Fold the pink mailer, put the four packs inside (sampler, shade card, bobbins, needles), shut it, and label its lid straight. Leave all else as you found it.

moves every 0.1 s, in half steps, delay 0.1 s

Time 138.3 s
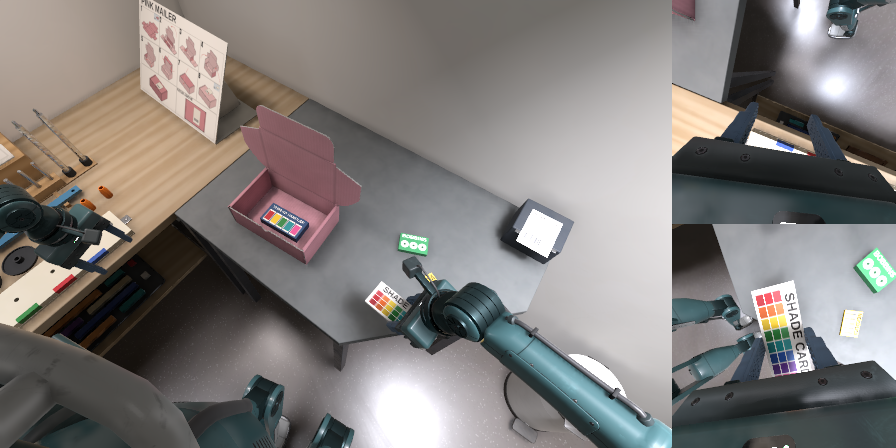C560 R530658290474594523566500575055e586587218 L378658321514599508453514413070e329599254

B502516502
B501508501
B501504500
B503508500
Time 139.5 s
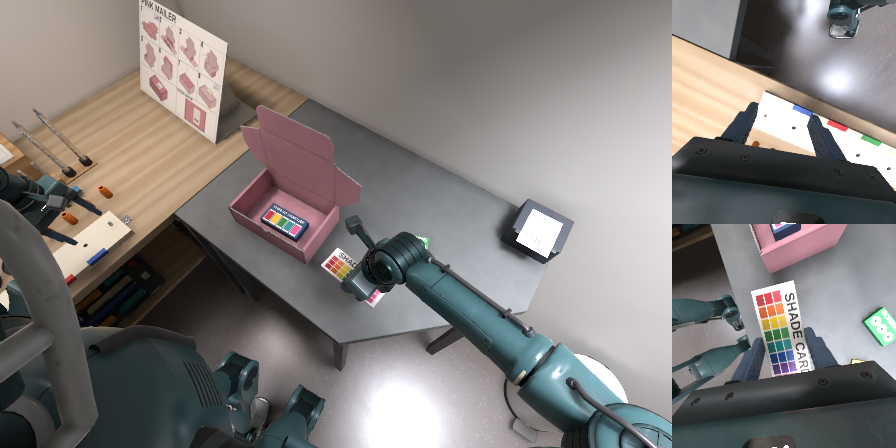C560 R506658311474594522565500576055e562587240 L354658340514599508455514412070e305599273

B505515501
hold
hold
hold
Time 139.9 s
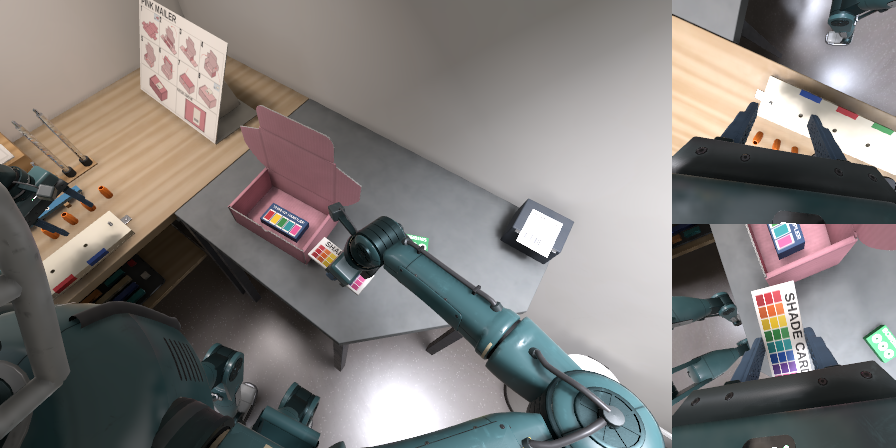C560 R501658316474594522564500577055e559587243 L349658343514599508455514412070e302599275

hold
hold
hold
hold
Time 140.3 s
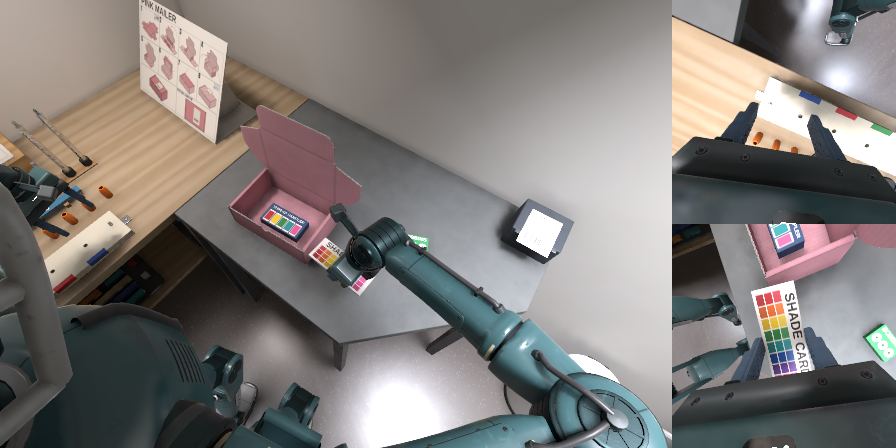C560 R502658315474594522564500577055e559587243 L350658343514599508455514412070e302599275

R472504534500496500500
R443510567500494500500
R430512582500492500500
R431512580500492500500e450502601
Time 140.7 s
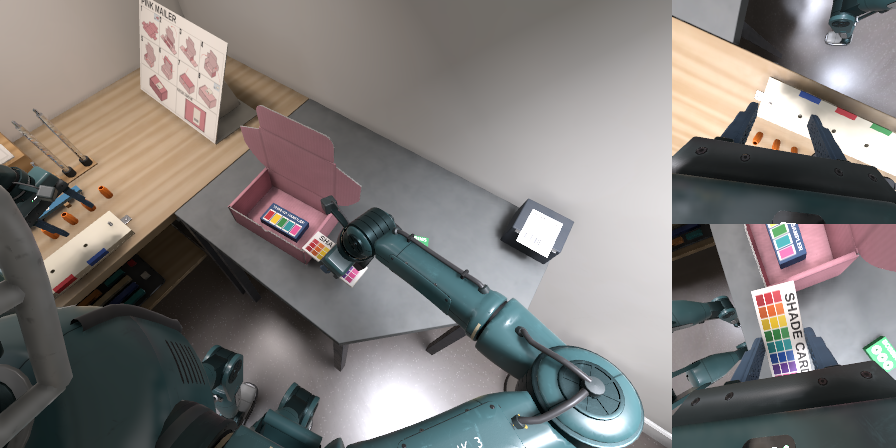C560 R494660324473594521562500578055e554588258 L350658343514599508455514412070e302599275

R433512579500492500500
R434512581500492500500
R432512582502492500500
R431512580502492500500
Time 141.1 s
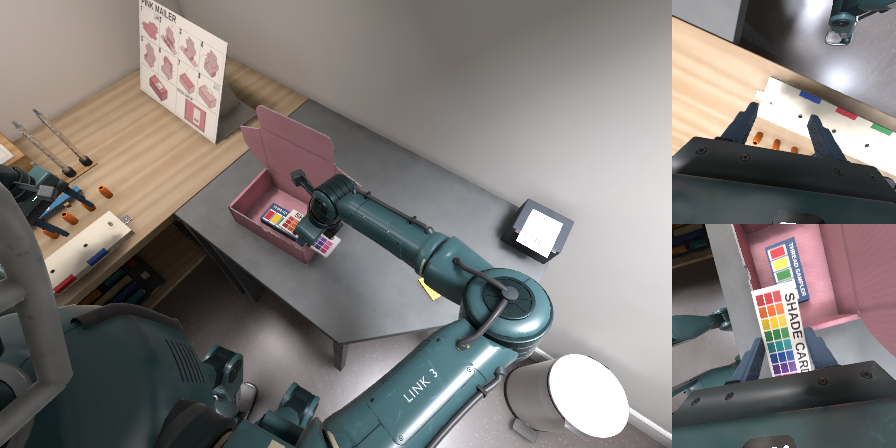C560 R481662339472594519558501582055e544589273 L350658343514599508455514412070e302599275

R433514578502492500500e424518571
R439518574500494500500
R457534555502496500500
R475554531502498500500
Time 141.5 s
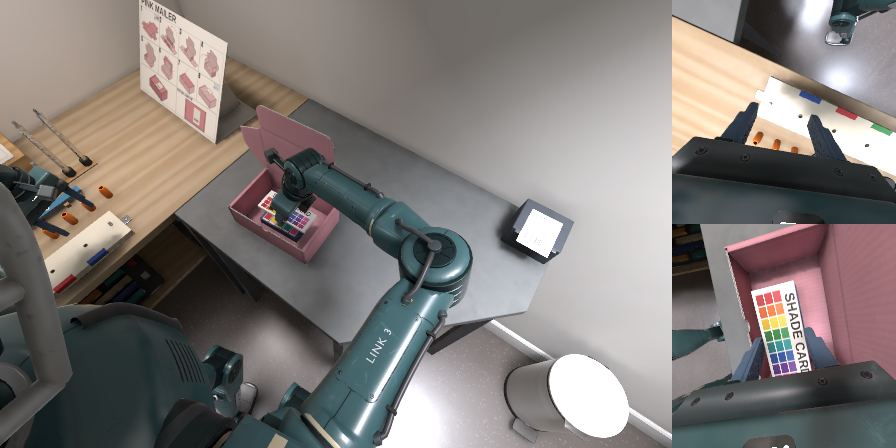C560 R467665355471594518553500585055e529594288 L350658343514599508455514412070e302599275

R494568513
R501570504
R502556500e489528504
R500536500500500500500
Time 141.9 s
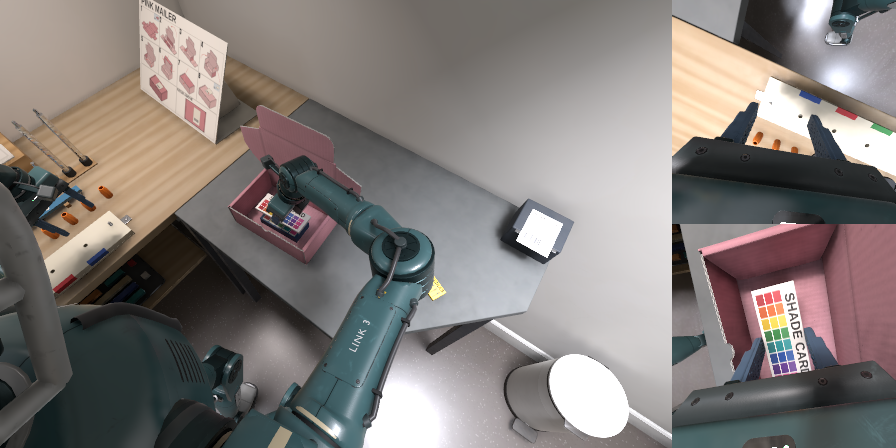C560 R464680359471594518552500585055e522604291 L350658343514599508455514412070e302599275

R500516500
hold
hold
hold
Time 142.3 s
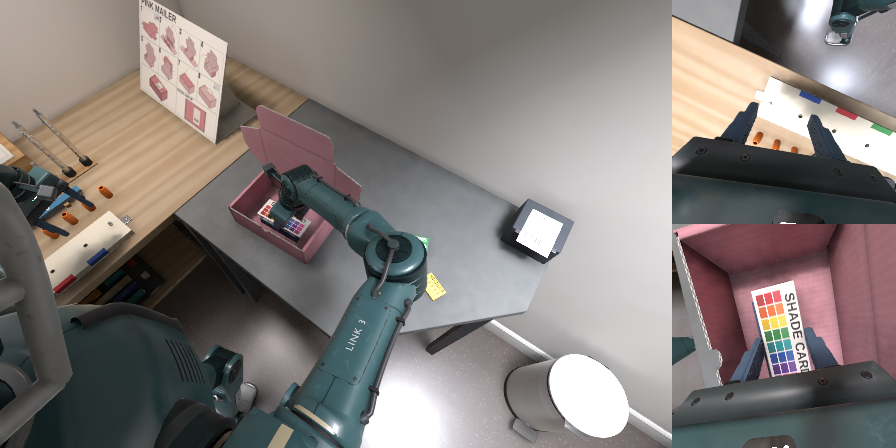C560 R464683359471594518552500585055e521605292 L350658343514599508455514412070e302599275

hold
hold
hold
R502500502
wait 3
R500500500500500500514
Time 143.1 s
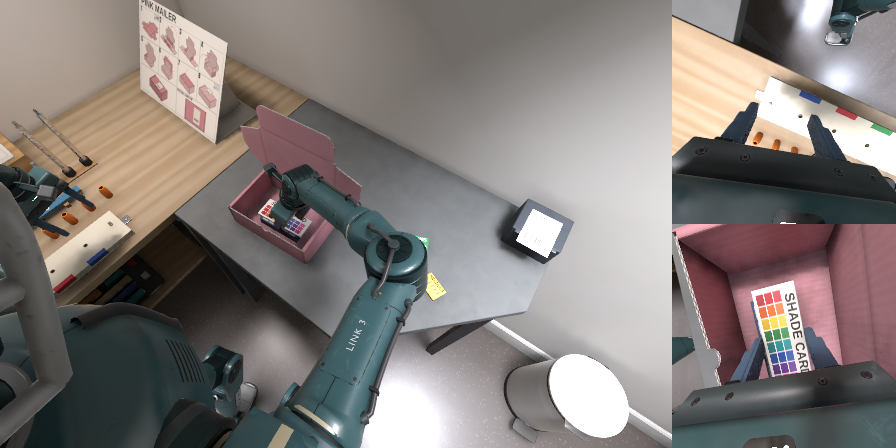C560 R464683360471594518552500585055e521605292 L350658343514599508455514412070e302599275

hold
hold
hold
R500476498
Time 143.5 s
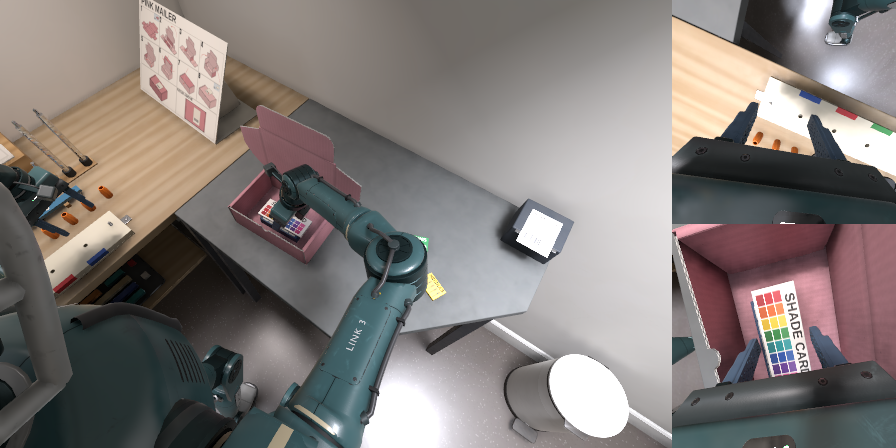C560 R464683360471594518552500585069e521605292 L350658343514599508455514412070e302599275

R500434498
R509412492500498498500
R527424479497496496500e535448481
R550452462497494494500e547454471
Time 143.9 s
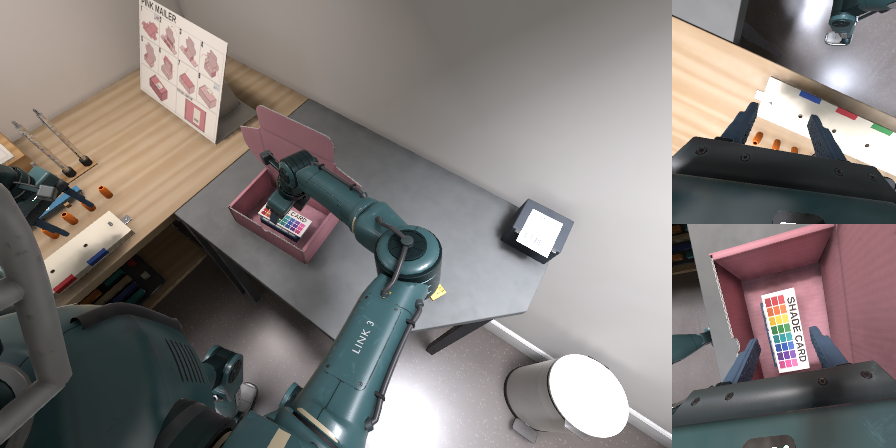C560 R465670358472594518551500586069e524599291 L350658343514599508455514412070e302599275

R572478448497492492500
R584494438496490491500
R588498435494488489500
R588500437494488489500e553482445
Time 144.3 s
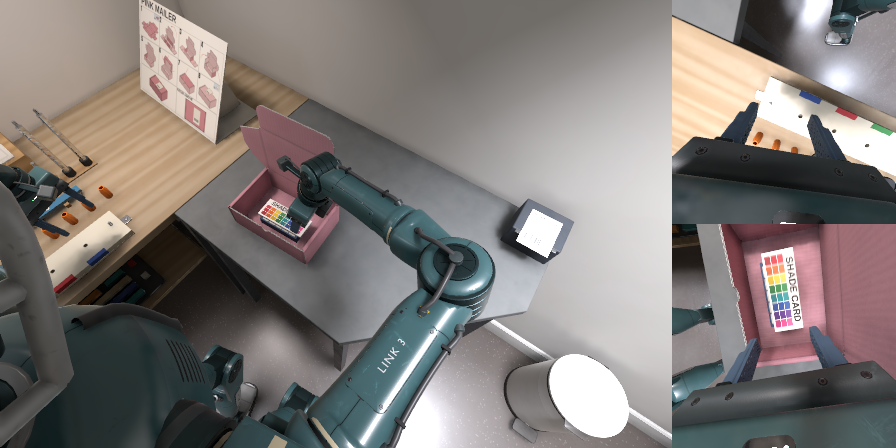C560 R483665345477597513545499589069e539591279 L350658343514599508455514412070e302599275

R589500441494488489500
R590498449496490491500
R592500461496490491500
R596500478494488489503e525492461
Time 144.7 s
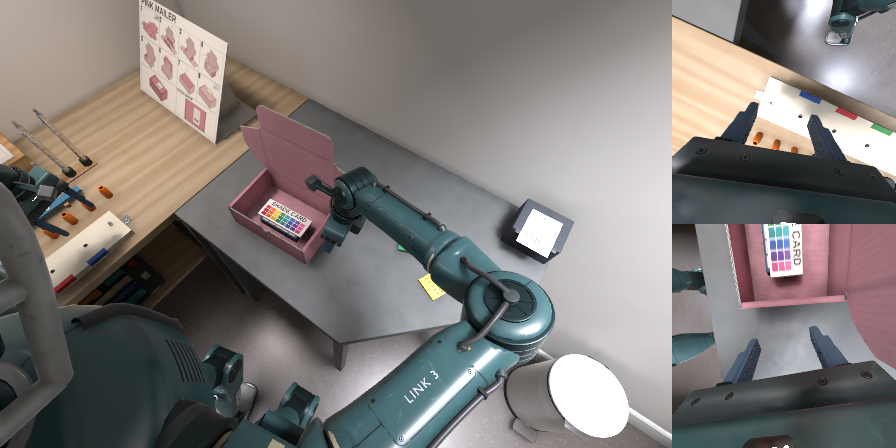C560 R502665335484598509538498593069e549589267 L350658343514599508455514412070e302599275

R599498494494488489500e514492477
R601498508496490489505e509496484
R603500519496490489500e502502498
R606500525496490489500e496504509
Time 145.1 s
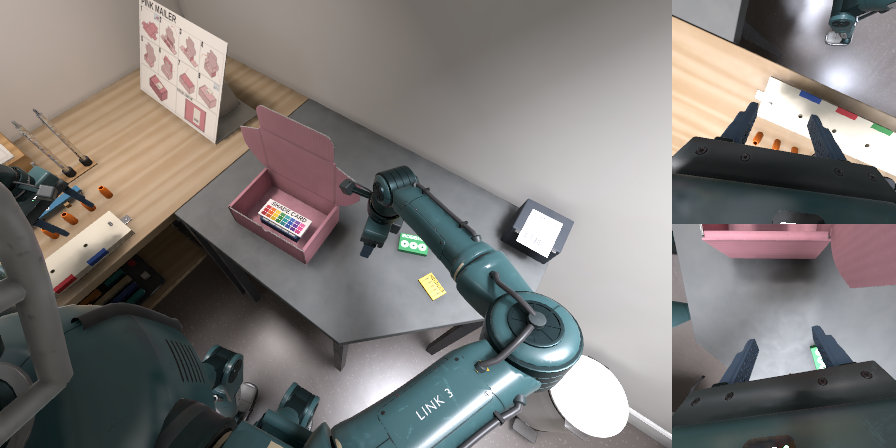C560 R521665335490599505531499595075e551588264 L350658343514599508455514412070e302599275

R603500530496490489500e491506516
R595508527496490491504e488510521
R582518524496490491500
R560536517499492492500
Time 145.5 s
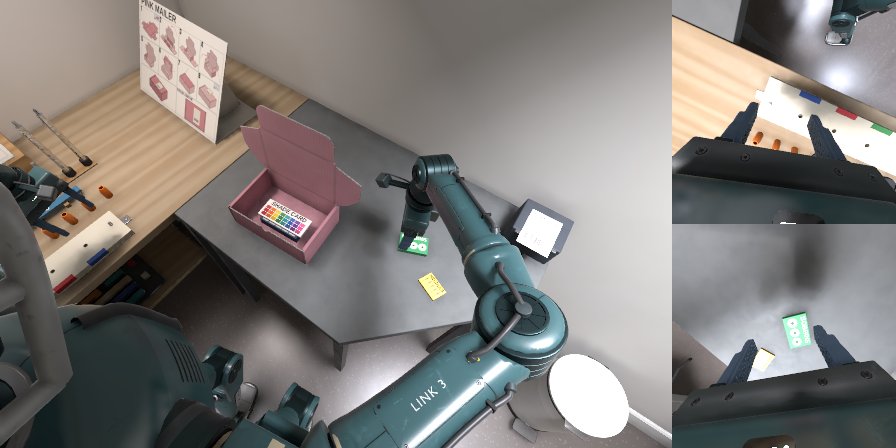C560 R544666341498600500522500597079e548591268 L350658343514599508455514412070e302599275

R534554510
R515566505
R505572503
R500558502
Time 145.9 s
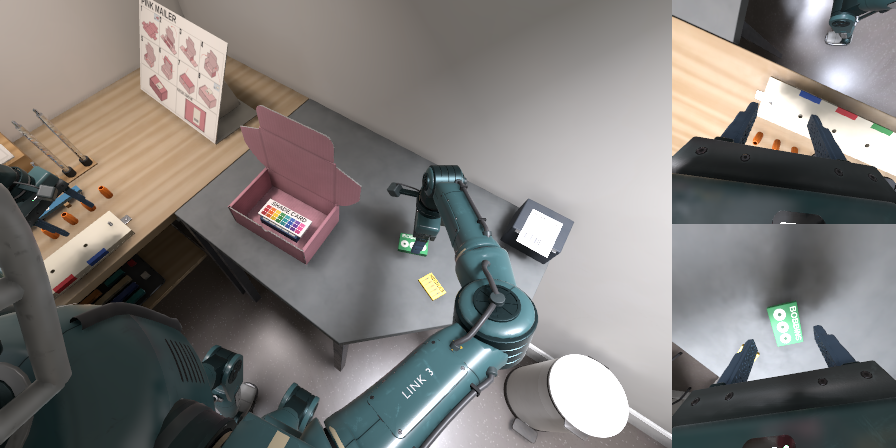C560 R549680342499600500521500598079e546599271 L350658343514599508455514412070e302599275

R500530502
R500508500
R500502500
hold
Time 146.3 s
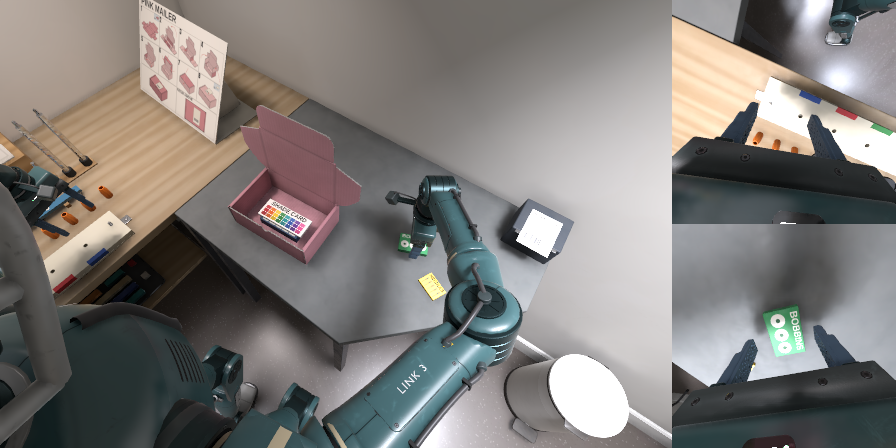C560 R549684342500600500521500598079e545601272 L350658343514599508455514412070e302599275

hold
hold
R500512500
R502526502
R504534501
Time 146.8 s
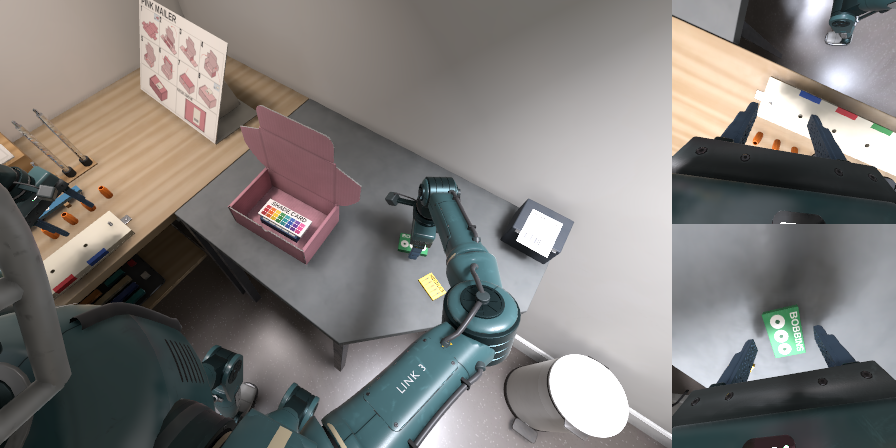C560 R549685342500600500521500598079e545602272 L350658343514599508455514412070e302599275

R504532501e488510514
R502518502e492502512
Re498502502
hold
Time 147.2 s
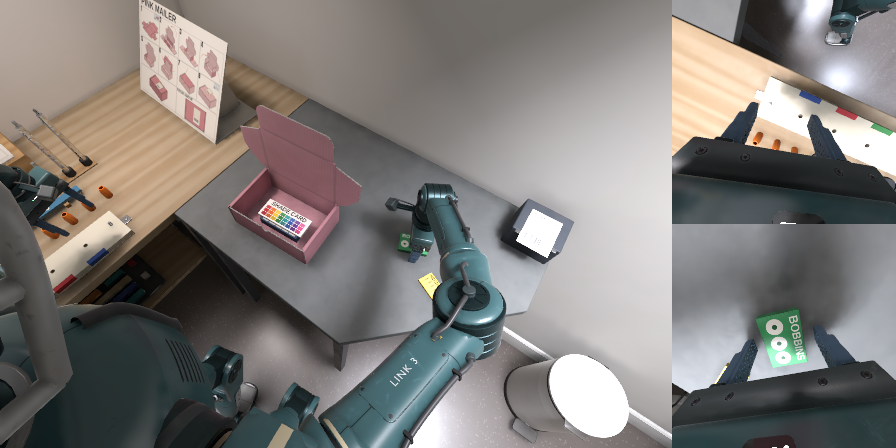C560 R550690343500600500521500598079e543604274 L350658343514599508455514412070e302599275

R500500500500500498468
R500500500
hold
hold
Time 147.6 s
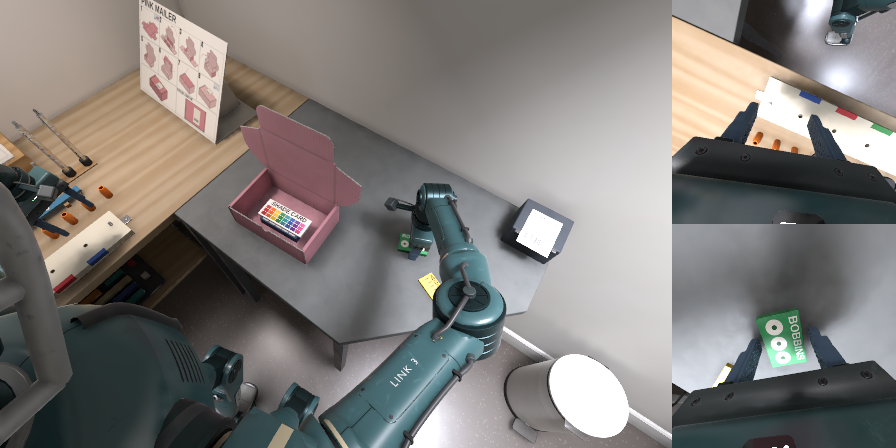C560 R550691343500600500521500598057e543604274 L350658343514599508455514412070e302599275

hold
hold
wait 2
R500476500
R500450500
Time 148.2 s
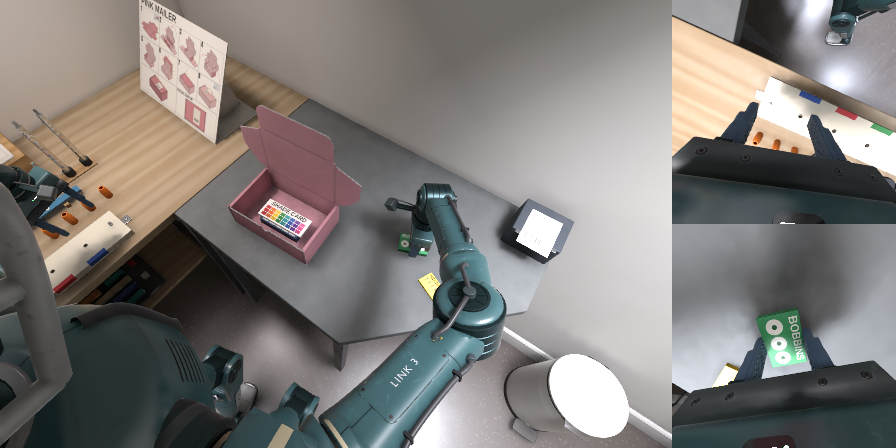C560 R550691343500600500521500598049e543604274 L350658343514599508455514412070e302599275

R498422498
R491410496
R477416488500502502500
R457438477498504502500e518454474 Le500500500
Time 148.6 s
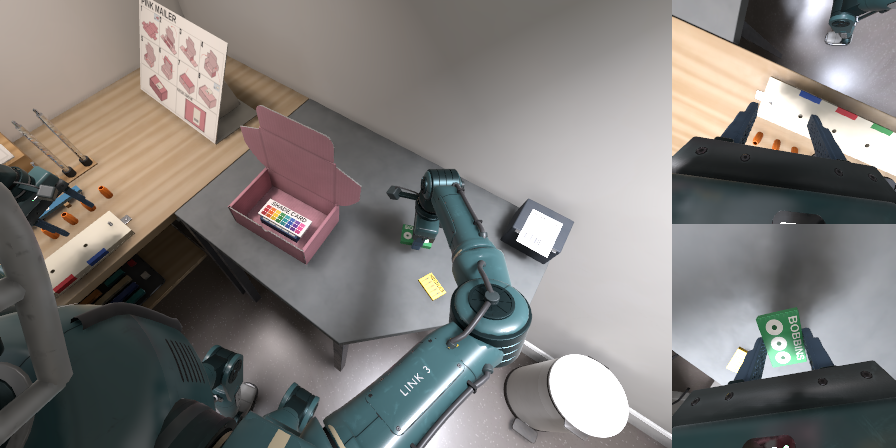C560 R549673342501600501521499598049e548594269 L350658343514599508455514412070e302599275

R437464465498506500500
R421482458498508500500
R412496451500510500500
R408498452500510500500
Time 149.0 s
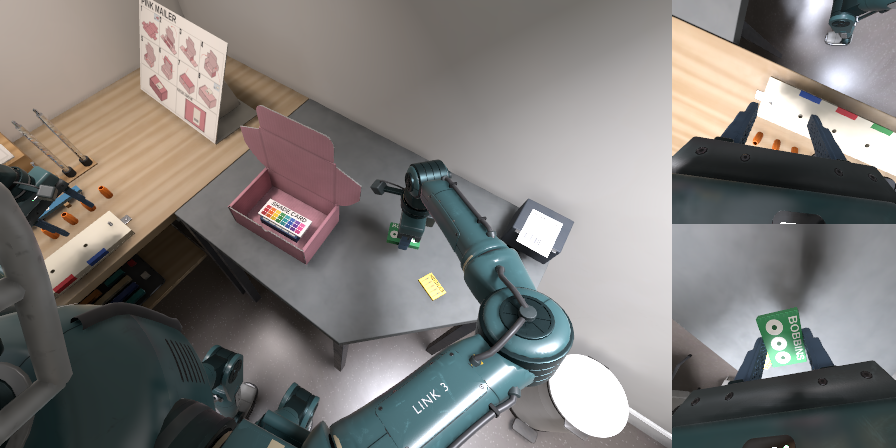C560 R535666335500600500526500597049e551588263 L350658343514599508455514412070e302599275

R407500458498508500500e500484498
R407498470498508500500
R408498489498510500500
R411498504500510500500
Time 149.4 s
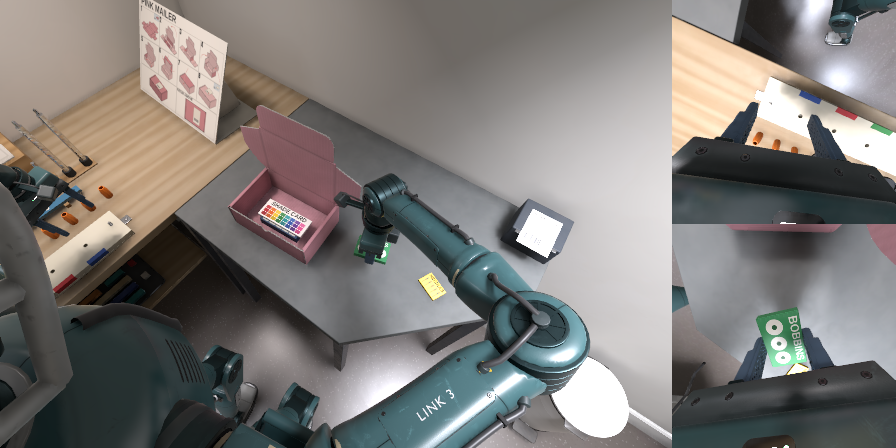C560 R517666327501600500531500595049e551586264 L350658343514599508455514412070e302599275

R411500525500510500500
R414500542500508502500e447498567
R415500556498508502500
R416498564500510500500
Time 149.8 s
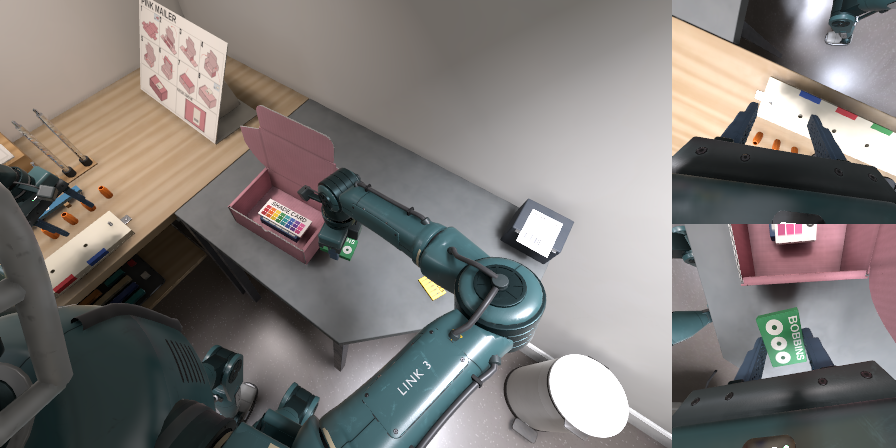C560 R496666333500600500539500592049e539586279 L350658343514599508455514412070e302599275

R417500566500510500500
R417498566500508500500
R417500566500508500500e411510557
R417498566502510500500
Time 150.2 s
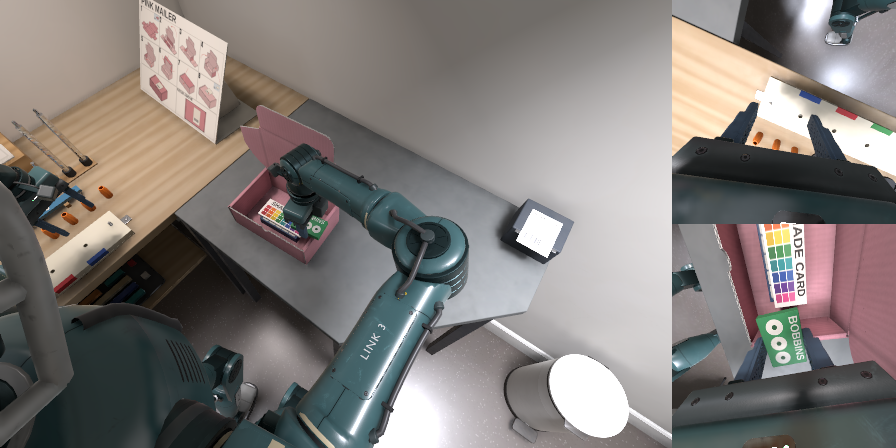C560 R480666345500600499544501590049e526589289 L350658343514599508455514412070e302599275

R417500566502510500500
R420504564502508502500
R438520552502506500500
R458538536502504500500
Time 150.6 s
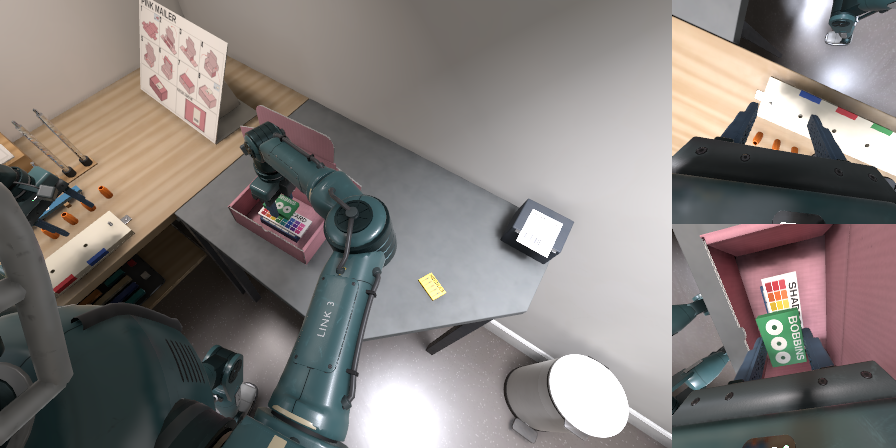C560 R461666360500600500551501586049e501595300 L350658343514599508455514412070e302599275

R479558518
R495568507
R500556502
R502536500e488516502
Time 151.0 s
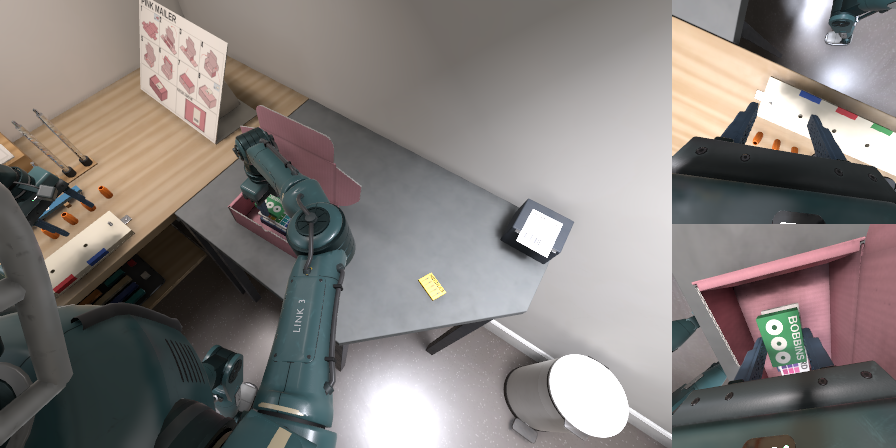C560 R457677364500600500552500585049e494602301 L350658343514599508455514412070e302599275

R502516500
hold
R500502500
hold
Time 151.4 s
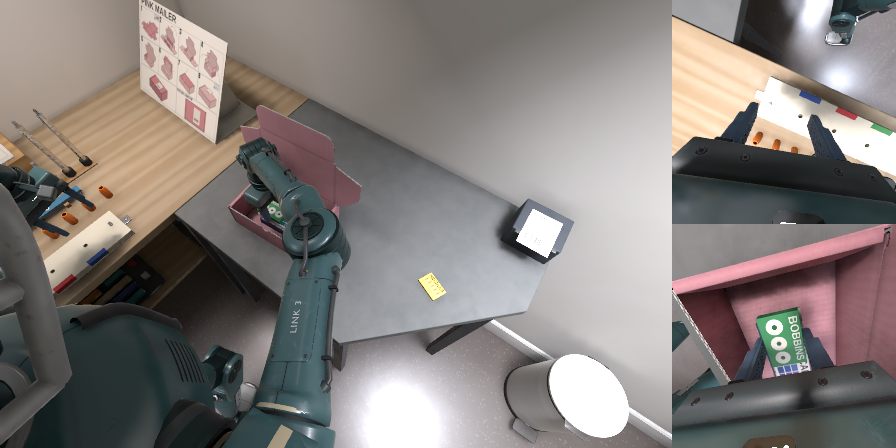C560 R457682364500600500552500586049e493604301 L350658343514599508455514412070e302599275

R500502500500500500514
hold
hold
hold
R500492500
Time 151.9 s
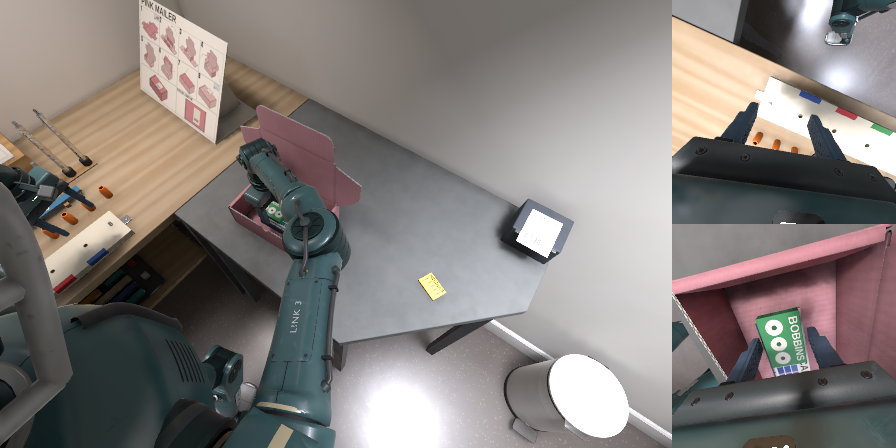C560 R457682364500600500552500586063e493604301 L350658343514599508455514412070e302599275

R500456500
R506420497500502500500
R522420486500504502500
R541442470500506502500e577450486
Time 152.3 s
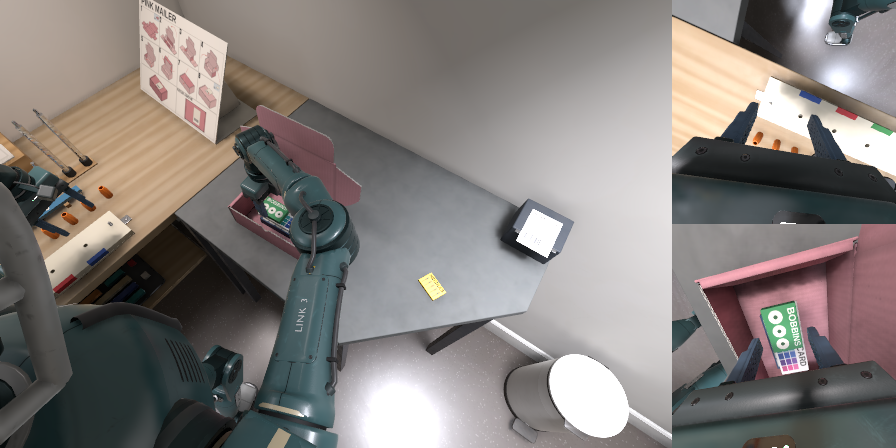C560 R458671363500600501552499585063e496599301 L350658343514599508455514412070e302599275

R565470453502510502500e595458474
R579490443503512504500e607472462
R584498438503514504500e605478452
R584500438503514504500e598484445
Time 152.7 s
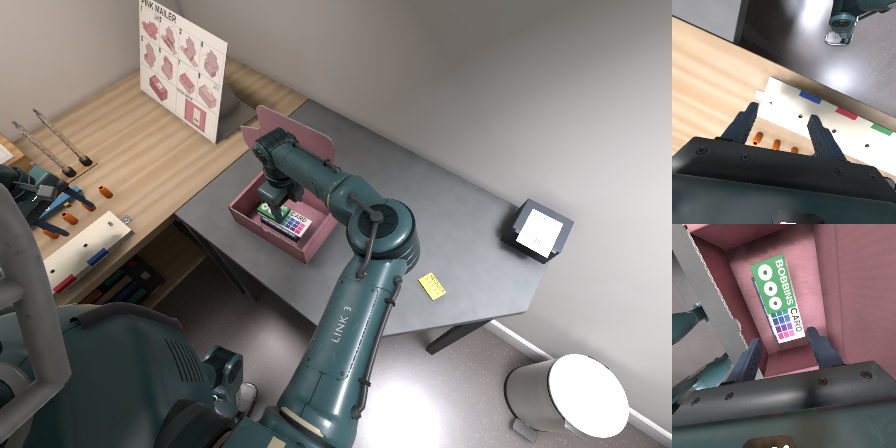C560 R474665352498600503560499580063e521589293 L350658343514599508455514412070e302599275

R586500437501512504500e592488438
R586498437501512504500e585488433
R586498439503514504500e580488426
R587500443503514504500e571490424
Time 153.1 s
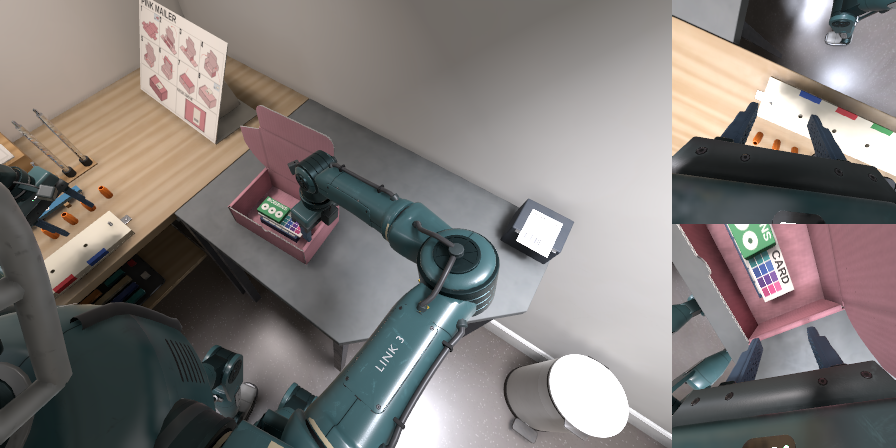C560 R493665338496600506568499574063e539586278 L350658343514599508455514412070e302599275

R590500449503512504500
R591500453503512504503
R594500458502514502500
R597500464502514502500e541498423
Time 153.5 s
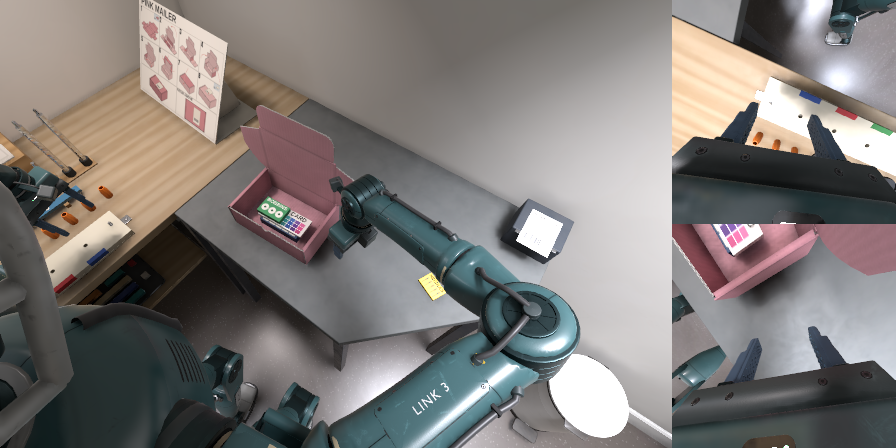C560 R512665328494599509574499567066e552586261 L350658343514599508455514412070e302599275

R600500469503512504500
R603498473503512504500
R603500473503514504500
R601500473503514504503
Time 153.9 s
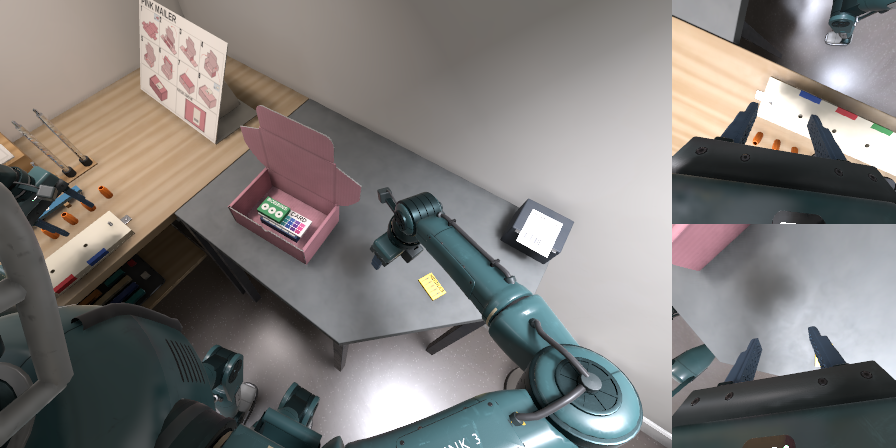C560 R531665323493599511580499560066e557587250 L350658343514599508455514412070e302599275

R601502473503514504500e513504449
R597504474502512502500e510504453
R581516479502510502500e506506466
R560534485502508502500
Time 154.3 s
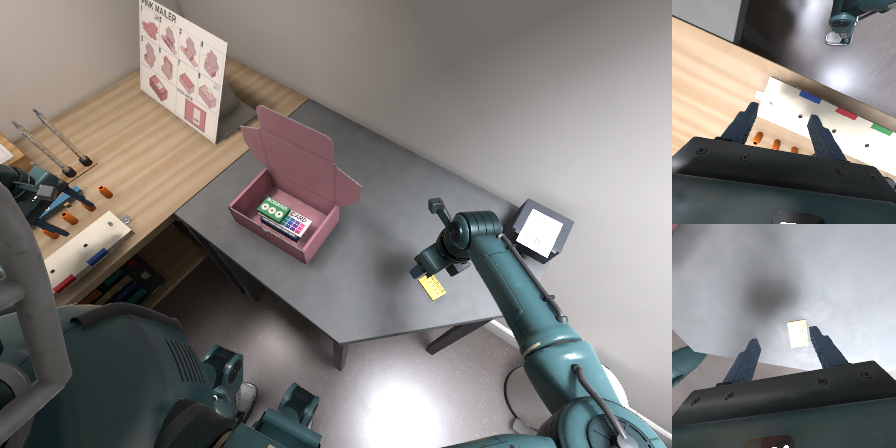C560 R554666317491599514585500552069e561589237 L350658343514599508455514412070e302599275

R537552491
R518564497
R506572499
R502568500500502500500
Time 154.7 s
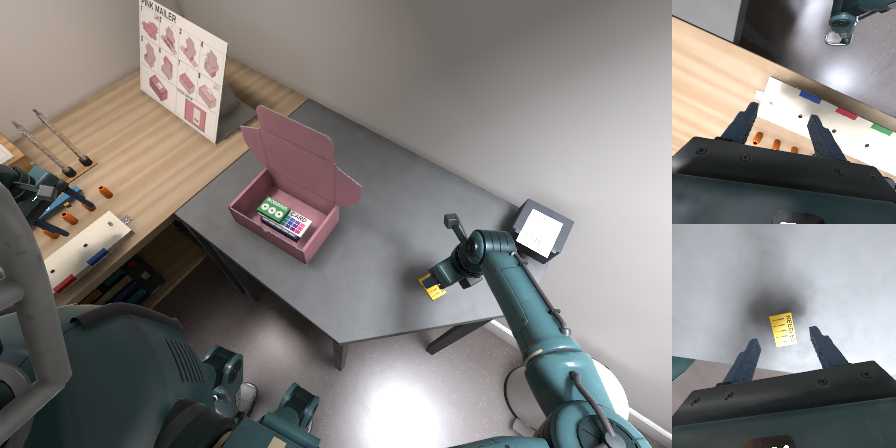C560 R559679315491598515586500550069e560594238 L350658343514599508455514412070e302599275

R500546500
R500520502
hold
hold
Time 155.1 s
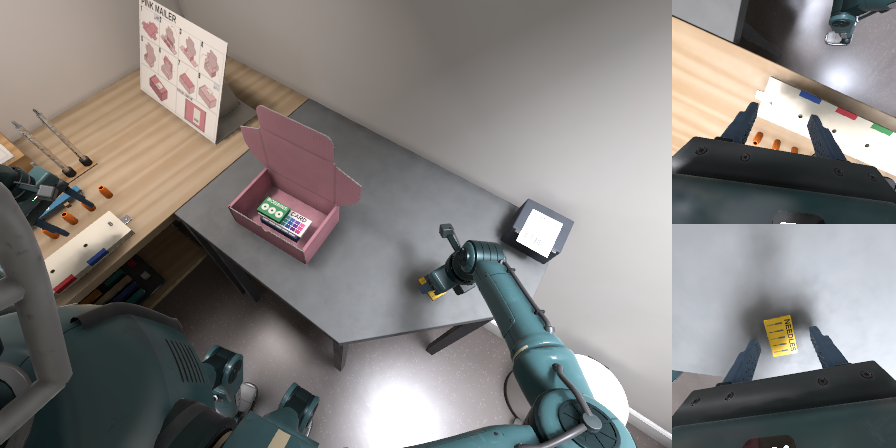C560 R559685316491598515587500550069e560597240 L350658343514599508455514412070e302599275

R497520496500502500500
R497536492500504500468
R497530492
hold
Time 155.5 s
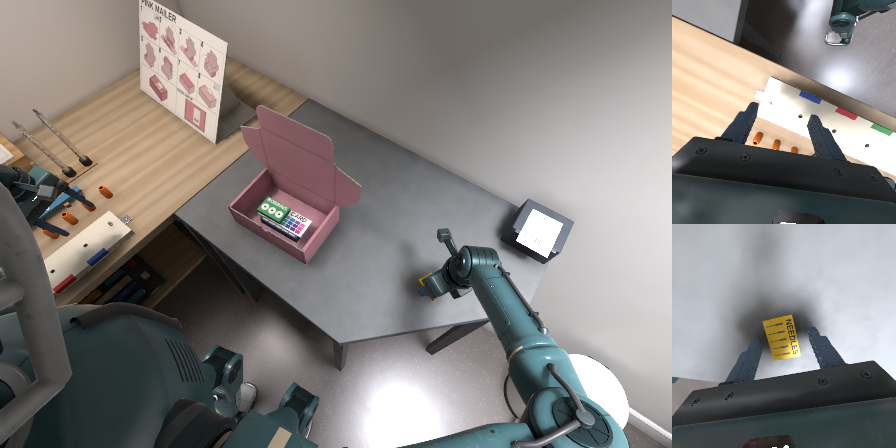C560 R559690314491598515588500548056e560599240 L350658343514599508455514412070e302599275

hold
hold
hold
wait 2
R500474502e502480498
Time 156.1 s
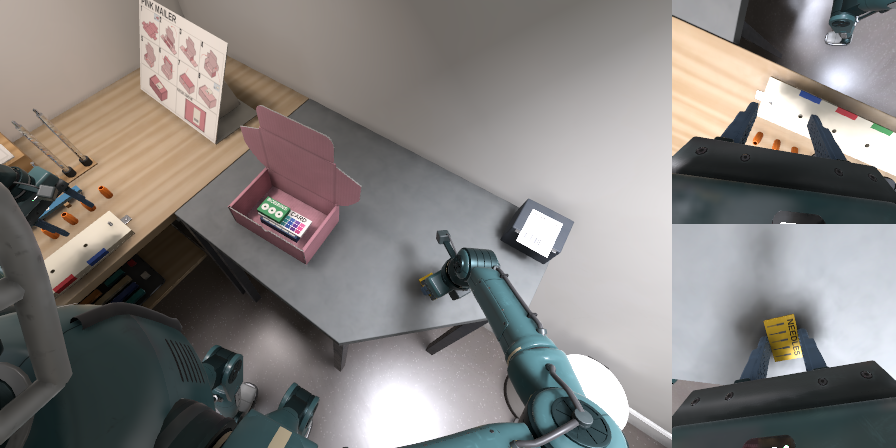C560 R559690314491598515588500548039e560599240 L350658343514599508455514412070e302599275

R500446502e504468489
R496418501e506466477
R490408500e503468475
R471416507500496500500
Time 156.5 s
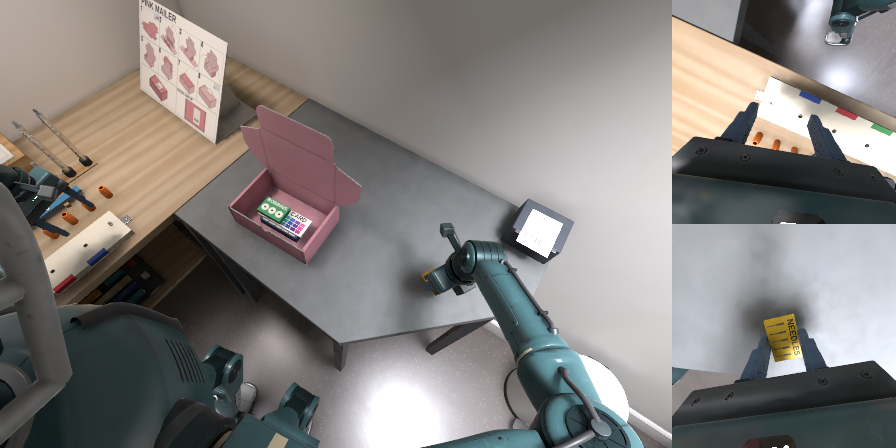C560 R558678315491598515588500548039e561592236 L350658343514599508455514412070e302599275

R448440514500490500500
R423468522500486500500
R406486530500484500500
R398496529498484500500e489492551
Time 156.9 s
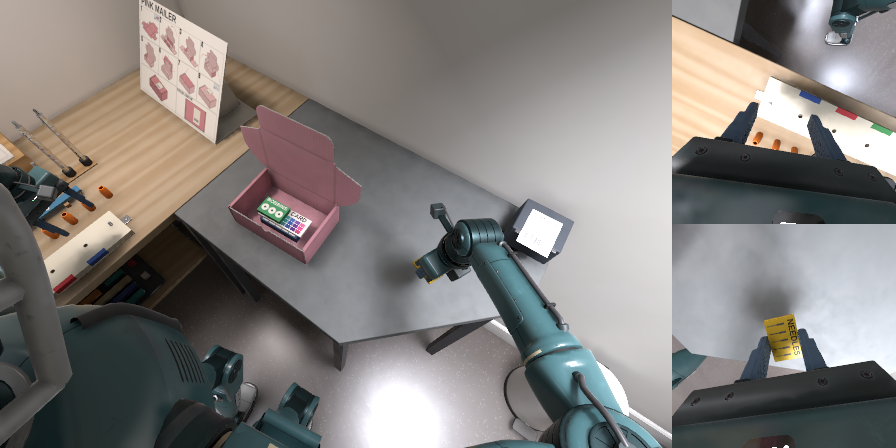C560 R546666318491598515584500554039e560589240 L350658343514599508455514412070e302599275

R394498530498482500500e485490560
R392498530500482500500e481492562
R392500532500482500500e476494568
R397498535500484500500e472496568
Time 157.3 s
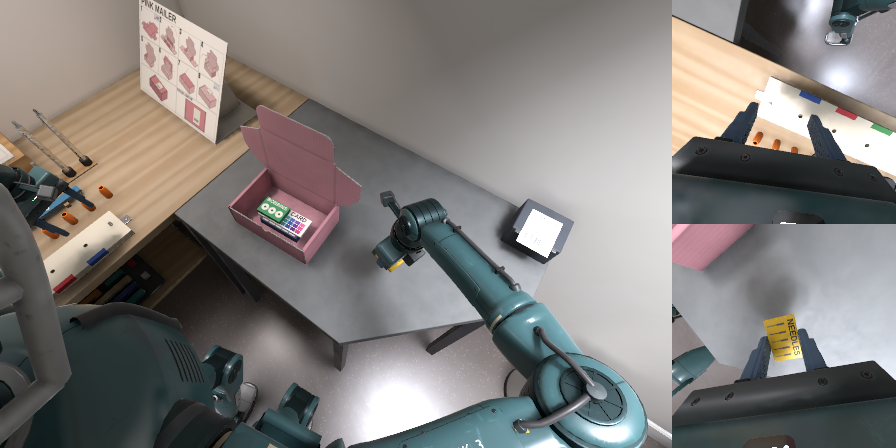C560 R526666324489599513577500564039e557588249 L350658343514599508455514412070e302599275

R397498539500484500500e465496574
R401498545500482500500e457498577
R404498552500482502500
R409500560500482502500
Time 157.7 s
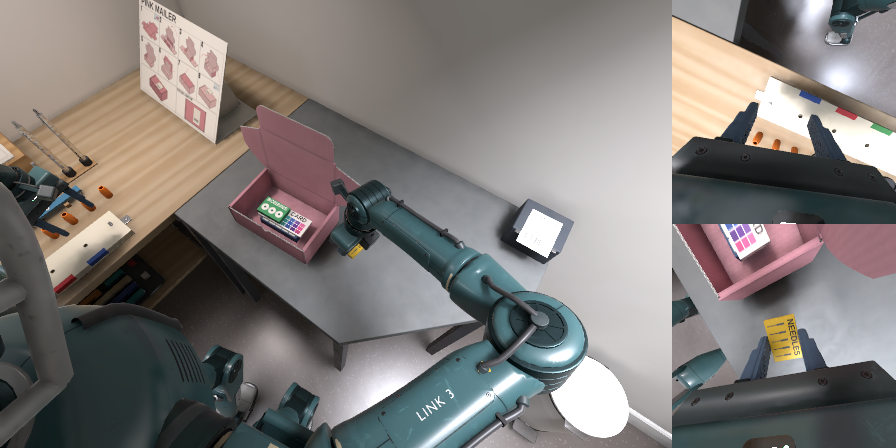C560 R501666334488599511567500574039e547587270 L350658343514599508455514412070e302599275

R410498563500482500500
R410498565500484500500e428508574
R415502567502484500500e425510567
R431516556502486500500e433518553
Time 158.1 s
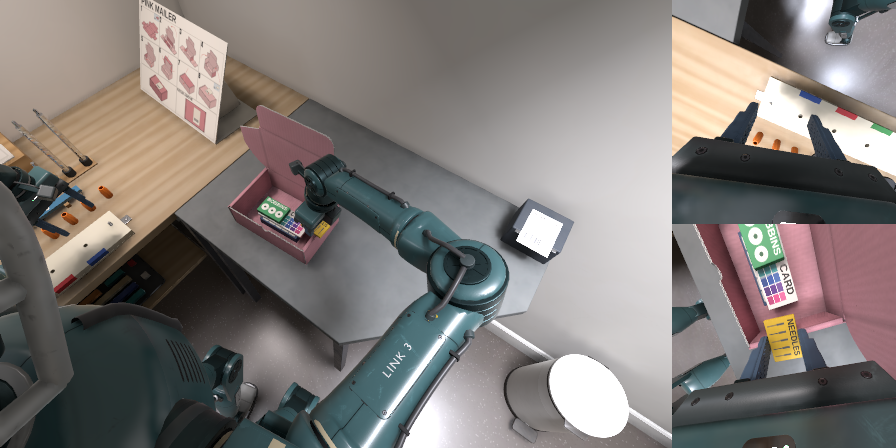C560 R482665347486599509558501582039e532590286 L350658343514599508455514412070e302599275

R448534540500490500500e445528541
R474554523
R491570508502498500500
R500560502
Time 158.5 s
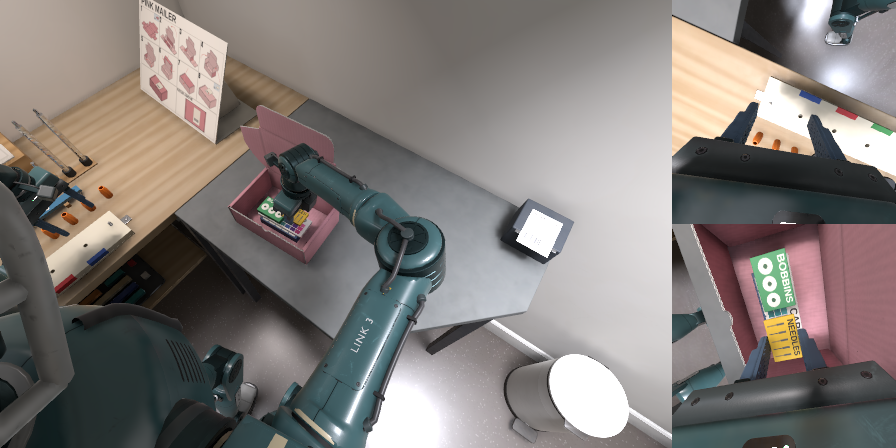C560 R472672354485599508553501585039e524595291 L350658343514599508455514412070e302600275

R502538500
R500516500
hold
R500500500
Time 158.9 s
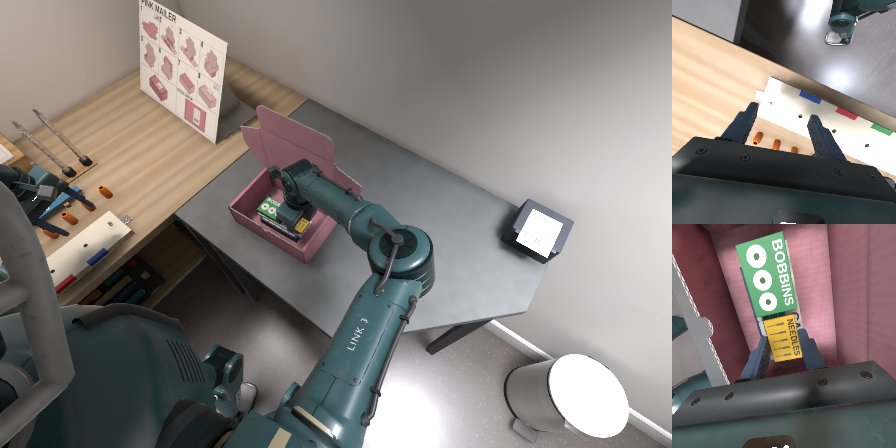C560 R472681354485598509552500585039e522601292 L350658343514599508455514412070e302600275

hold
R500500500500500500514 L507498503500500500496
L535488522498502498500
R500494500 L567478541493502497496
R502460500 L585472551491502498500
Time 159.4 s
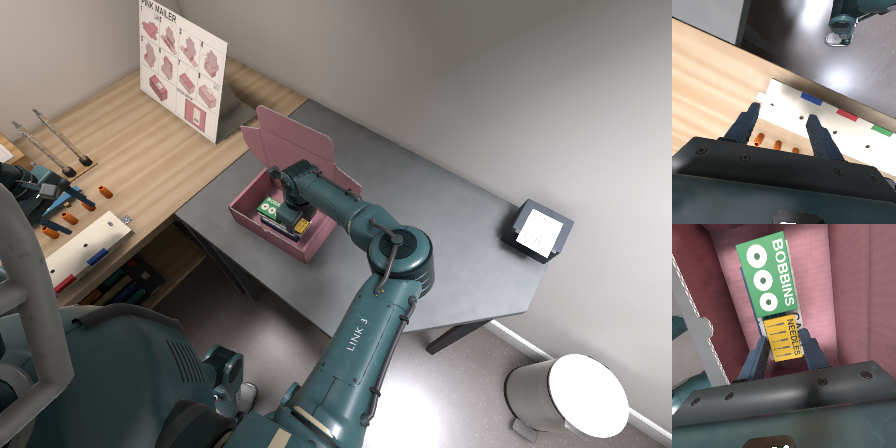C560 R472681354486599509552500585052e522600292 L354656346515599507454513412062e303598285

R504422499e513452495 L589470551493504497496
R514410489500500502500e528444485 L587470551493504497500e519480560
R528418476500500502496e542450472 L585472551493502495496e545478599
R546432463501500504500e559462456 L585472553491502498500e551474600
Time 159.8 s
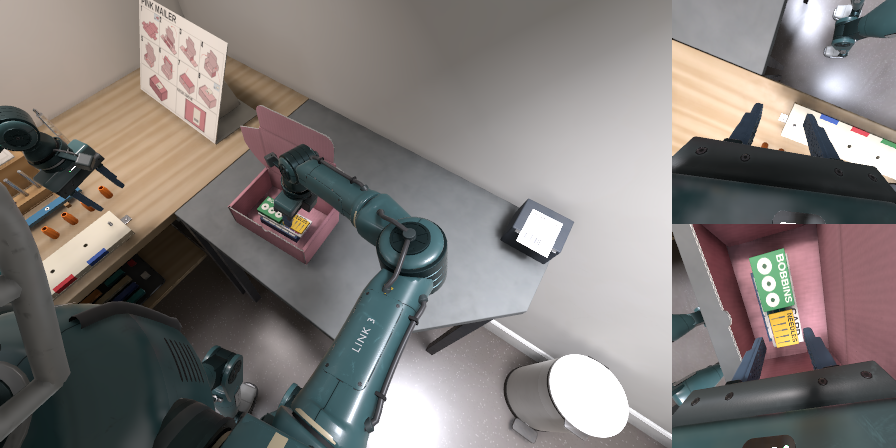C560 R473668353485598510552500585053e526592290 L370651355517599502453510413058e308594301

R559438457501500504495e565464445 L587470551491504498496e560470591
R564444451503500504500e566468437 L586472549493504497500e564478584
R562444450503500504497e561472432 L586470549493502497496e568478579
R564444450501500506500e558476428 L587472551493502495500e574476570
